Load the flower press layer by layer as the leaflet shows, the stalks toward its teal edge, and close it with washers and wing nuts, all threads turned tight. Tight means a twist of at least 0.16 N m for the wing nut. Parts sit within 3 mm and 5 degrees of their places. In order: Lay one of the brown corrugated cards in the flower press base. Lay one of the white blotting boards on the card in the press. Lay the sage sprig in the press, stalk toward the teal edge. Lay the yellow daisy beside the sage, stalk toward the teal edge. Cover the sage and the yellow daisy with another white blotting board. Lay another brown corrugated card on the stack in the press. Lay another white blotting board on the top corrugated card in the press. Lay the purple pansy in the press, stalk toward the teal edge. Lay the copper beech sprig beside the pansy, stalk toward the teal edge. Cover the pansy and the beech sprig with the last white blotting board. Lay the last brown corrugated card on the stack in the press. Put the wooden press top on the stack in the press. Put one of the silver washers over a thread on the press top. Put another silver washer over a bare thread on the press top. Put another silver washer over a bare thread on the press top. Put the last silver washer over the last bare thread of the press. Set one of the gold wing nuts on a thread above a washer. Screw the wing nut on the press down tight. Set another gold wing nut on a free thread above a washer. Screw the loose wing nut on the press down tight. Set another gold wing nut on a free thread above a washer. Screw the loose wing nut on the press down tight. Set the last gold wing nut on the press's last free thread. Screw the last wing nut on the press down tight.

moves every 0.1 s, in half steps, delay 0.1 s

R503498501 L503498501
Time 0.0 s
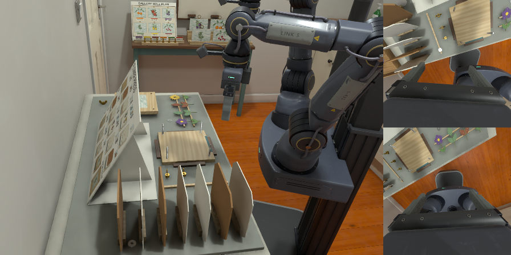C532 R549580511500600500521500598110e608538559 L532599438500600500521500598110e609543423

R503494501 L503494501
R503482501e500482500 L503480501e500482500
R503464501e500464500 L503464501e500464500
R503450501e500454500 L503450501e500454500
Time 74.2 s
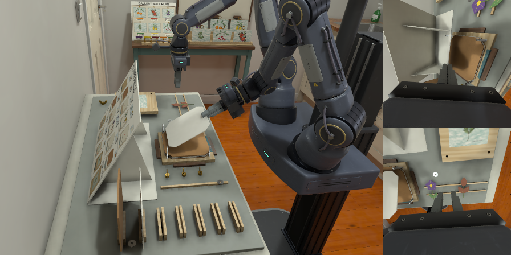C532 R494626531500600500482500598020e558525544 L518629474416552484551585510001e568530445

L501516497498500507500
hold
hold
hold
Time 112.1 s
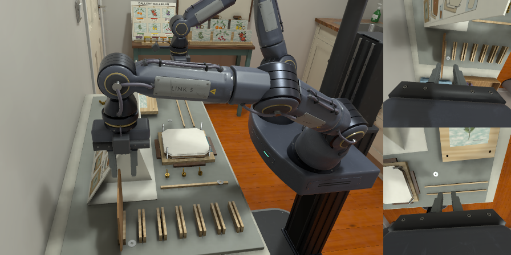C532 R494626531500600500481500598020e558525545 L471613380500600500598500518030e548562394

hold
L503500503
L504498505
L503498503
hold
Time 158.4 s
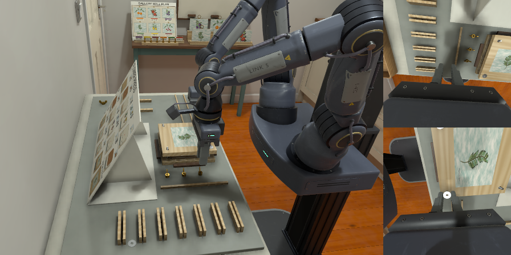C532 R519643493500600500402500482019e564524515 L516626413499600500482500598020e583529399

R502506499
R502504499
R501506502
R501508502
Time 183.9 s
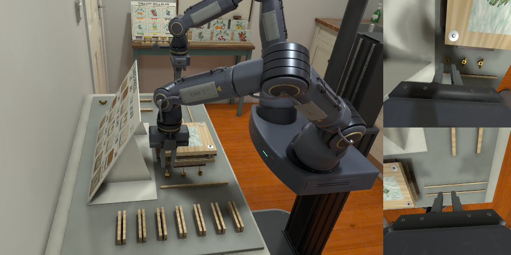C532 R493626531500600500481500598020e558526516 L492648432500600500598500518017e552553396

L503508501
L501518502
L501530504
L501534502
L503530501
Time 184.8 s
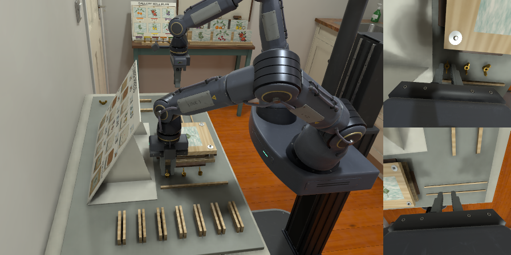C532 R493626531500600500481500598020e558526516 L492657432500600500598500518017e548557397

hold
L503498501500500500482
hold
hold
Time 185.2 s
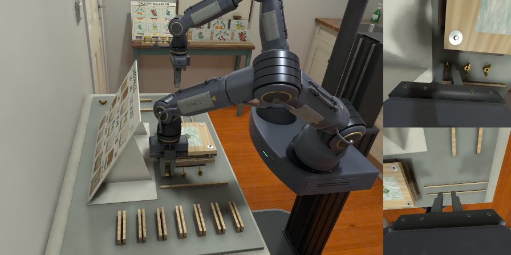C532 R493626531500600500481500598020e558526516 L492657432500600500598500518017e548557397

hold
hold
hold
R504504488495490504480 L502482499
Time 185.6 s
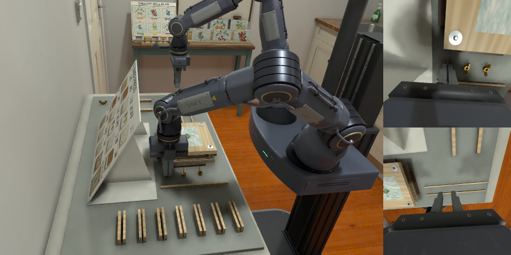C532 R493626531500600500481500598020e558526516 L492657432500600500598500518002e548557397

R505510473490474508500 L501464502500498500500
R510518450482452510500 L500448513501488502500
R512524426476432515500 L501440525500474500500
R515530412471420519500 L500442540500456500500
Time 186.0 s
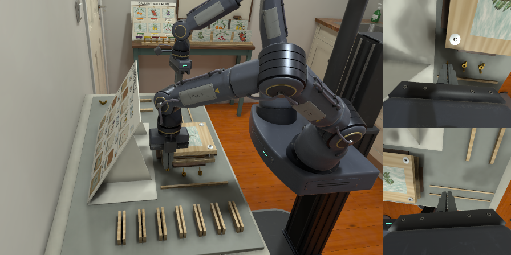C532 R494629525496600493463505593002e560525521 L492651433499600500598501522002e550553398

R519532404468414522500e482504551 L496448554500442500500
R521532403468412522500 L496452559500436500500
R523530403468410522500 L497454556499438498500
R523530403466410523500 L497462546502450499500
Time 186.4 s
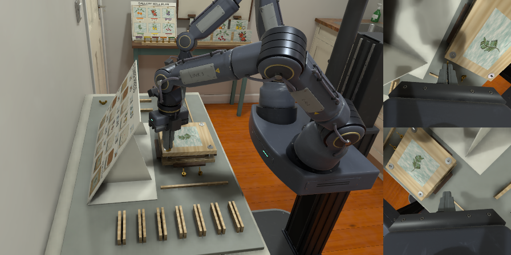C532 R498636503495593465411512544000e557525531 L491639445500600500579500561002e551548406

R523528409468416522500 L499476532502466499500
R522524424473430518500e443534507 L501488515500482500500
R517518447481450511500e457528498
R510512473489474506500
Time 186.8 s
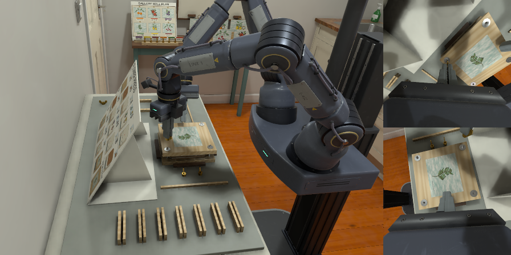C532 R502642486508584447401502489000e545532536 L490634451500600500564500577002e551545411

R505510490
R502508499
R502508499
R502508499
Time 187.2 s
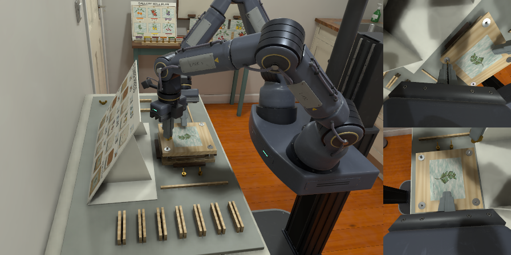C532 R503644484510583445402500481000e541534536 L490634451500600500564500577002e551545411

R502506499
R503504501 L503498501
R502504499
R502506499
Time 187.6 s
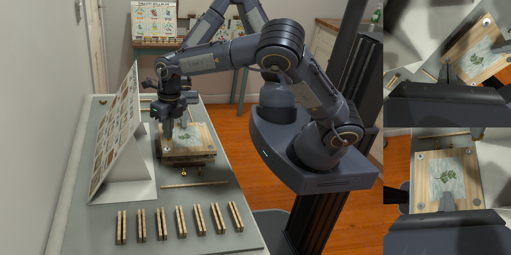C532 R503645484510583445402500482000e540535536 L490634451500600500564500577002e551545411

R502508499
hold
R502510499
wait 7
L502506499
L502514499
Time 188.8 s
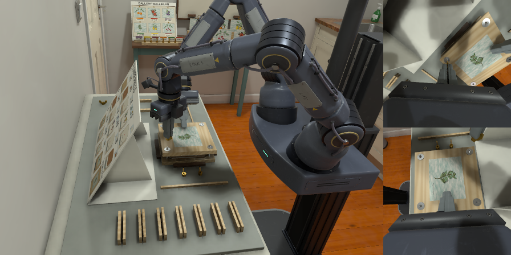C532 R503645484510582444402500482000e540535536 L490634451500600500564500577002e551545411

L502522499
L500526500
L500524500e490514495
L502518499
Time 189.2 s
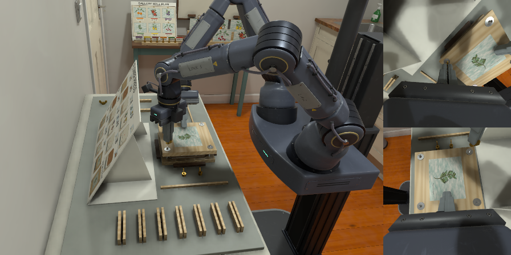C532 R503645484510582444402500482000e540535536 L490639451500600500564500577002e549547412

L502512499
L502508499
L502506499
hold
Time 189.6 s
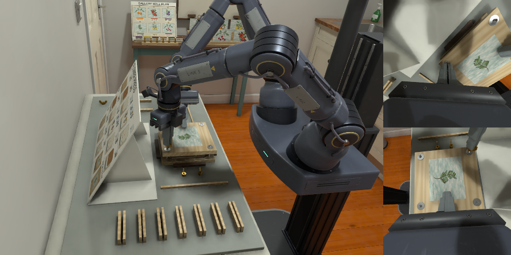C532 R503645484510582444402500482000e540535536 L490642451500600500564500577002e548549411

L502500499
hold
hold
L500500500500538500500
L500500500500576500500
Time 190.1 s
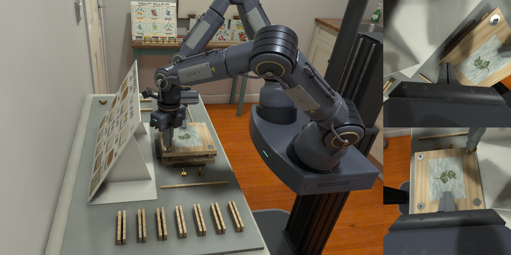C532 R503645484510582444402500482000e540535536 L490642451500600500564500577002e548549411

L502498499500594500500
L502498499500596500500
L502498499500594500500
L502498499500594500500
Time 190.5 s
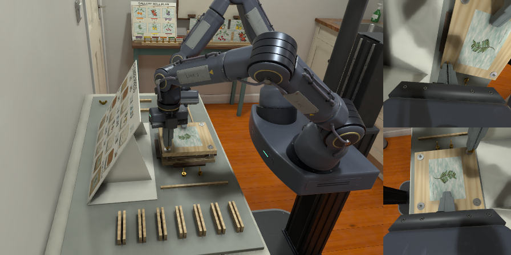C532 R503645484510582444402500482000e540535536 L490643451500600500597500525002e547552407

L500498500500594500500e492524477
L500498500500592500534
L500498500500558500500
L500498500501520502500
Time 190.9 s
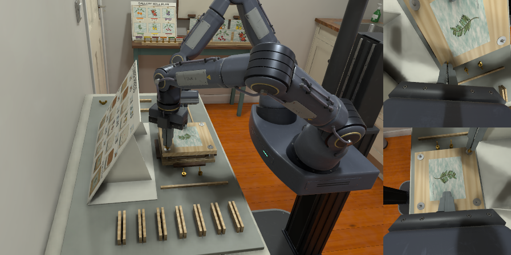C532 R503645484510582444402500482000e540535537 L490643451500600500591500458002e546556403

hold
L503500501500500500500
hold
L505502502500498500500
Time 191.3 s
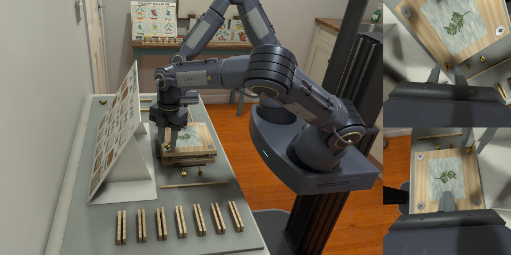C532 R503645484510582444402500482000e540535536 L490642451500600500587500450036e546556403

L520508508500490500500
L536516517500480500500
L542512517500476500500
L537504508500476500500
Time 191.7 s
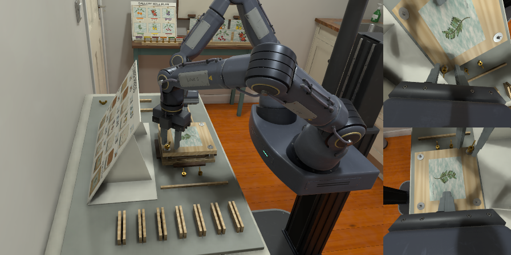C532 R503645484510582444402500482000e540535536 L494644452500600500590500457036e546555403

L531500491500476500500
L526500478500476500500
L514500461500474500500
L499498456499476498500
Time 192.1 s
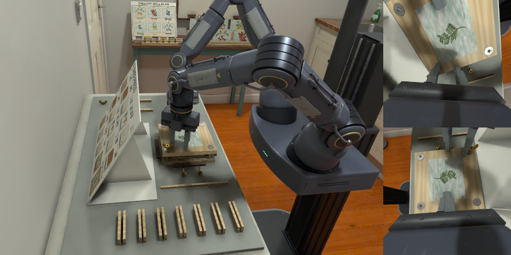C532 R503645484510582444402500482000e540535536 L500645452499600500596501473036e550551402

L483498459499474498500
L471498472500474500500
L466500493500474500500
L466500512500476500500
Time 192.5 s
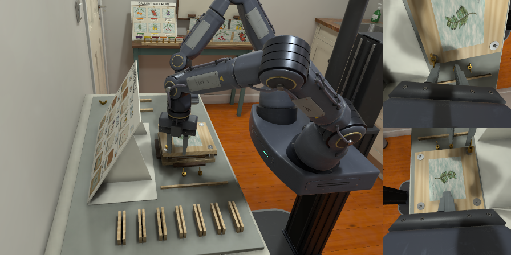C532 R503645484510582444402500482000e540535536 L497645444500600500600500491036e551551400

L472500533500476500500
L479498550501476502500
L493498558501476502500
L507498555501476502500
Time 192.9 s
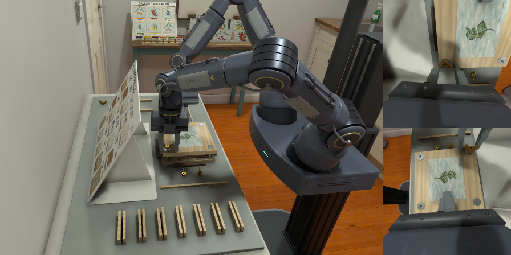C532 R503645484510583445402500482000e540535536 L491645449501600500600499509036e547553406

L522500543500476500500e497494520
L533500527500476500500
L538498506500476500500
L538498488500476500500
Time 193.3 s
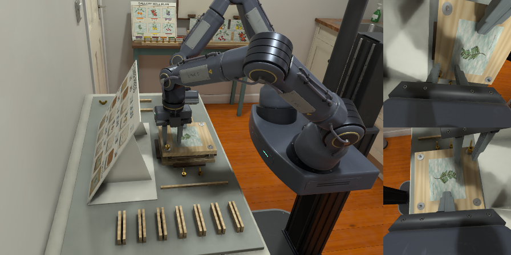C532 R503645484510582444402500482000e540535536 L494645458500600500596500527036e546551411

L530498466500474500500
L521498457500474500500
L507498455499474498500
L490500461499476498500
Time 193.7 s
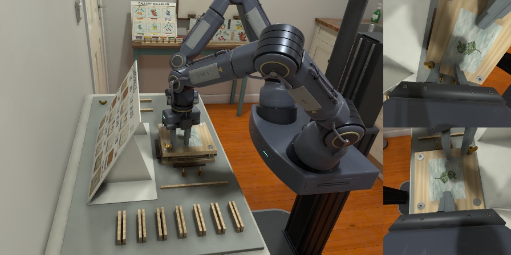C532 R503645484510582444402500482000e540535536 L500645453499600500590500544036e551547408

L474500475500476500500
L465500491500476500500
L457500511500476500500
L458498530500476500500
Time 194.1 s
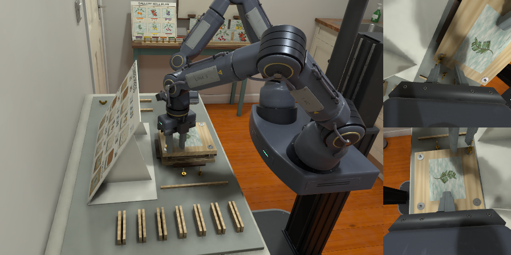C532 R503645484510582444402500482000e540535536 L496645448500600500581500559036e550548407

L464498542498476501500
L474498547499476503500
L495500546501474502500
L513498538501476502500
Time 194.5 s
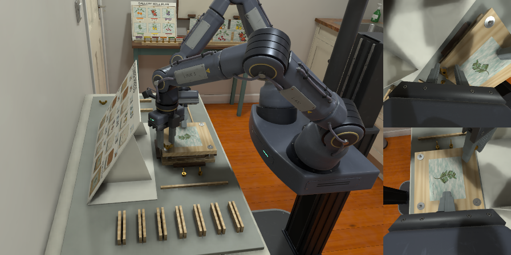C532 R503645484510582444402500482000e540535536 L488645455500600500569500573036e545551415

L531498521500476500500
L541498509500476500500
L543500489500476500500
L540500475500476500500
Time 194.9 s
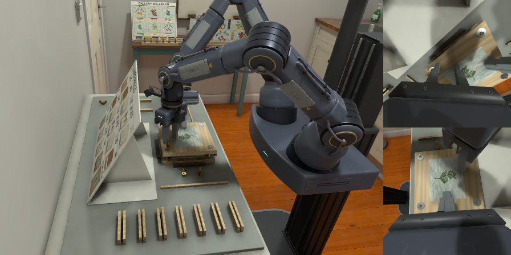C532 R503645484510582444402500482000e540535536 L493645461500600500554500584036e547548418

L530500466502474499500e520486474
L512498462502474499500
L491498463499476498500
L473498471499476498500
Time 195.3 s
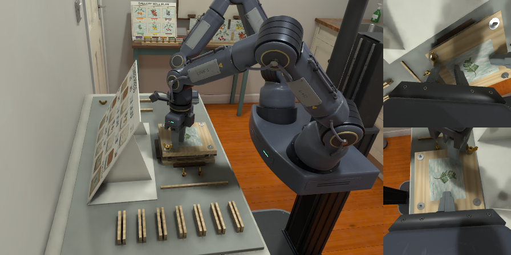C532 R503645484510582444402500482000e540535537 L498645455500600501538500592035e551544414

L457500486500476500500
L446500498500474500500
L448500514498476501500
L454498525499476503500
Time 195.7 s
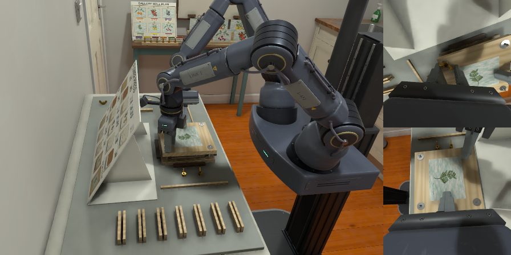C532 R503645484510582444402500482000e540535536 L491645451501600501521499598036e548548415

L474498535501476502500
L494498538501476502500
L515498535500476500500
L532500529500476500500
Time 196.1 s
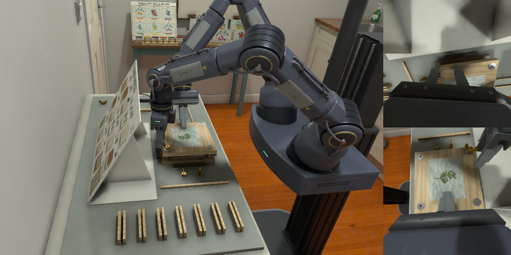C532 R503645484510582444402500482000e540535536 L484645457500600500503500600036e544550421

L543500514500476500500
L547498502500476500500
L542498487500476500500
L531498474500474500500
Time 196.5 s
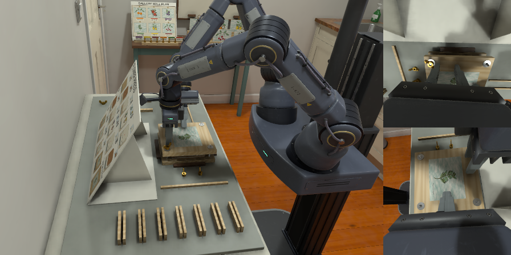C532 R503645484510582444402500482000e540535536 L491645461500600500486500599036e547546424

L511500464500474500500
L492500458499474498500
L470500464499476498500
L456500471500476500500
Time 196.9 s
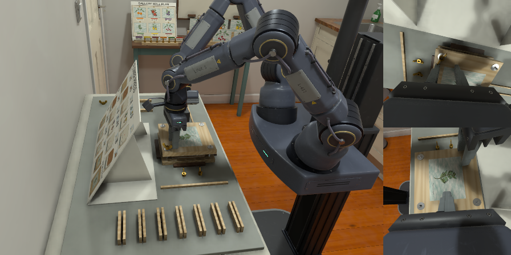C532 R503645484510582444402500482000e540535536 L494645455500600500468500595036e550543421

L453498487501476502500
L458498500501478502500
L477500506500486500500
hold
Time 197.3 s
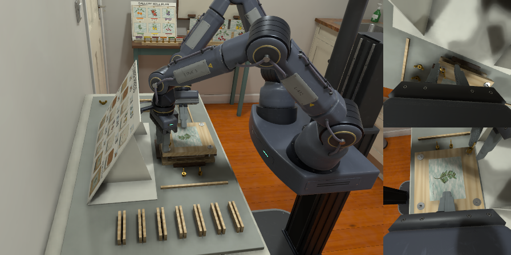C532 R503645484510582444402500482000e540535536 L485645451500600500452500588036e547547422

hold
hold
L513494493
L523490488
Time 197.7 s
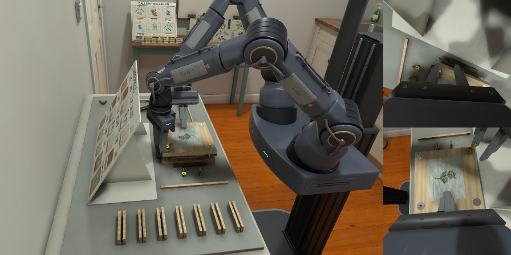C532 R503645484510582444402500482000e540535536 L484645452500600500450500586036e546548423

L531490491
L530492500500500500464e515486488
L520496503
hold
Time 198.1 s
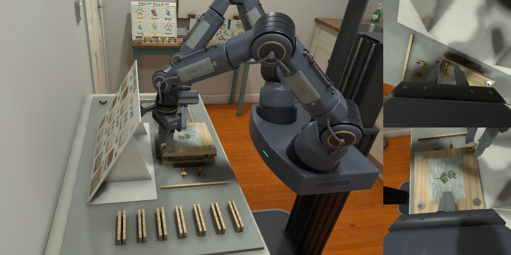C532 R503645484510582444402500482000e540535536 L489644450500600500450500586036e549544421

hold
hold
hold
L502498499
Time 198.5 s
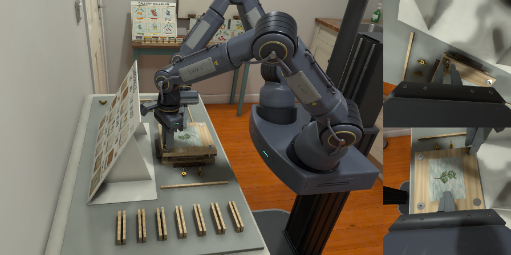C532 R503645484510582444402500482000e540535536 L490643451500600500450500586009e550544420

hold
L502498499500506500500
L502498499500538500500
L502498499500574500500
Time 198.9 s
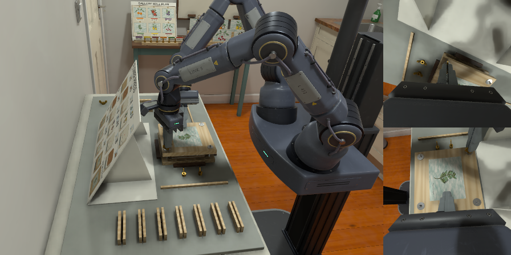C532 R503645484510582444402500482000e540535536 L490643451500600500451500587002e550544420

L502498499500588500500
L502498499500586500500
L502498499500570500500
L502498499500558500500
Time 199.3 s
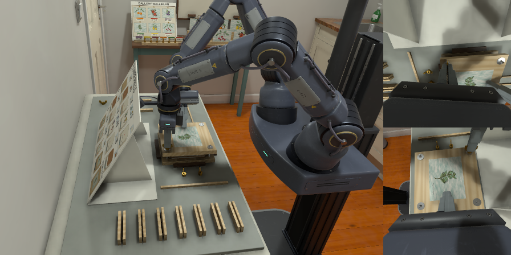C532 R503645484510582444402500482000e540535536 L490643451500600500505500600002e549546416

L502498499500546500500
L502498499500540500500
L502498499500536500500
L502498499500534500500
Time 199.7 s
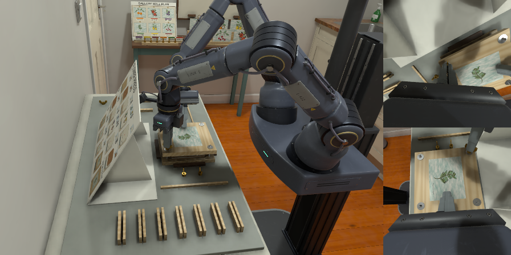C532 R503645484510582444402500482000e540535536 L490643451500600500540500591002e548547414

L502498499500524500500
R502498499500500500500 L502498499500500500500
hold
hold
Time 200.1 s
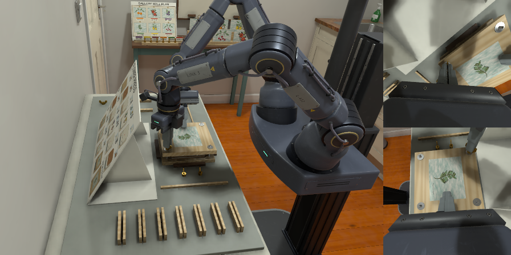C532 R503645484510582444402500482000e540535537 L490643451500600500554500584002e548548413

hold
hold
L502498499500498500516
hold
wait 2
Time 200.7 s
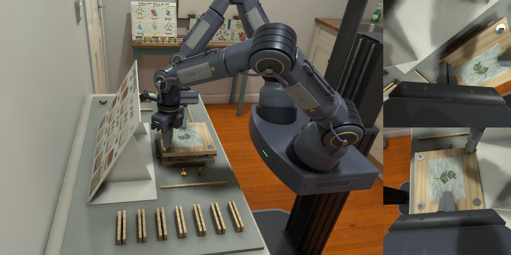C532 R503645483510582444402500482000e540535537 L490643451500600500552500586002e548548413

hold
hold
hold
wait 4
L502492499
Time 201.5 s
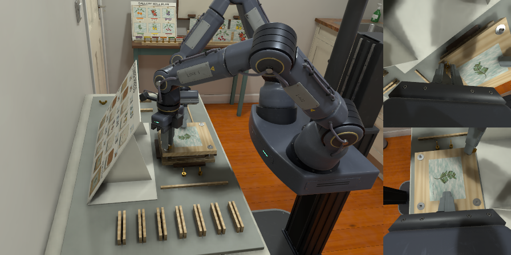C532 R503645483510582444402500482000e540535537 L490643450500600500551500586018e548548413

L502480499
L510474492500512500500
L522482479500532500500
L535500466500552500500
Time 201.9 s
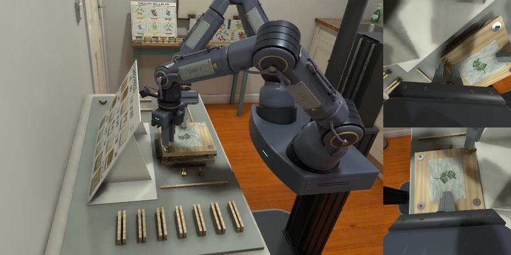C532 R503645484510582444402500482000e540535537 L491640449501600500556500583018e550546412

R502500499 L542518457501566502500
L545528454500570500500
L545530452500572500500
L538526459500562500500
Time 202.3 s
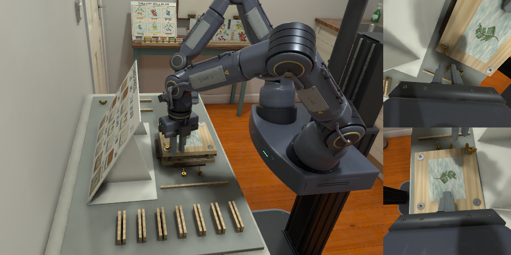C532 R503645483510582444402500482000e540535537 L499644441500600500588500548018e555545404

L533522467500550500500
L521512482500530500500
hold
hold
